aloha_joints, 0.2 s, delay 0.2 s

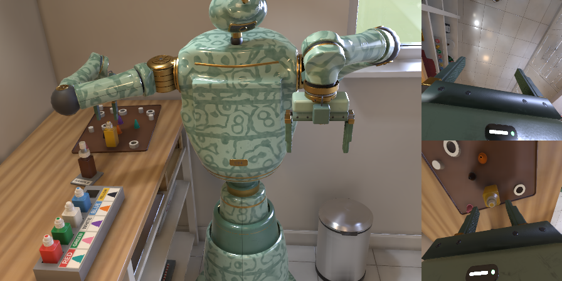R joints 89 56 97 130 -49 -113 -149, -78 -518 1008, 1 0 -100, -1 100 0, 58. L joints 131 29 -108 71 162 -124 83, 534 207 1240, 0 0 -100, 0 100 0, 110. Torso joints 352. Base. Camera 1401 111 1746, -86 -14 -49, -12 99 -6
[2.281, 0.501, -1.884, 1.234, 2.822, -2.166, 1.449, 1.00, 1.550, 0.970, 1.693, 2.262, -0.858, -1.972, -2.598, 0.53, 0.352, 0.000, 0.000, 0.000]

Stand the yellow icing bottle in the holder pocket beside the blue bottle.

[2.281, 0.501, -1.883, 1.234, 2.822, -2.166, 1.449, 1.00, 1.517, 0.970, 1.845, 2.247, -0.826, -1.851, -2.657, 0.53, 0.352, 0.000, 0.000, 0.001]
